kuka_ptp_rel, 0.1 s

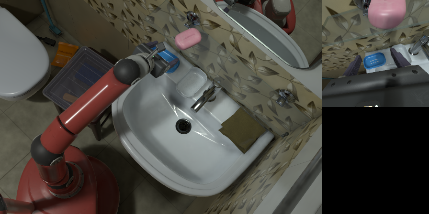R joints 32 1 -21 68 8 57 -9, 406 -408 1023, 58 -58 -57, -70 -71 1, 84. Torso joints 176. Camera -131 -268 2046, 32 -11 -94, -4 -99 10

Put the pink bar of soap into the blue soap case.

PTP_REL {A1 -0.21, A2 0.12, A3 -0.06, A4 -3.30, A5 -2.51, A6 0.92, A7 2.82}
